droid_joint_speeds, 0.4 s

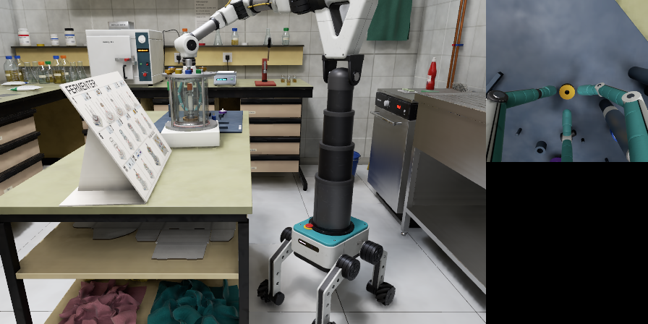R joints 71 95 -100 89 -88 61 -71, 327 -597 872, 0 0 -100, -44 -90 0, 38, tips 0 -26 199, 22 12 199, -22 13 199. Torso joints 456. Base. Camera 1223 870 1157, -61 -74 -30, -77 64 0

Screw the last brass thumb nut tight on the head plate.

[-0.08, -0.07, -0.05, -0.07, 0.03, -0.13, -0.01, 0.78, 0.000, 0.000, 0.000, 0.000, 0.000, 0.000, 0.000, 0.000, 0.000, 0.000, 0.000, 0.000, 0.000]
